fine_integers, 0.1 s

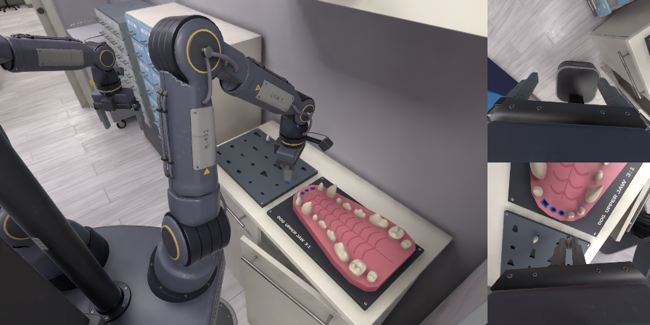R 331 -396 885, 0 0 -100, -94 34 0, 10. L 456 134 955, 0 0 -100, 0 -100 0, 110. Base. Camera -257 -352 1454, 74 11 -66, 11 -99 -4
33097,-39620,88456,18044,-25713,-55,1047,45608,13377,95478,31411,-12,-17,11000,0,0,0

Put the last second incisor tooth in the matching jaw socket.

33628,-42980,88678,20202,-24025,64,47,45630,13388,95466,31413,-11,-4,11000,0,8,2
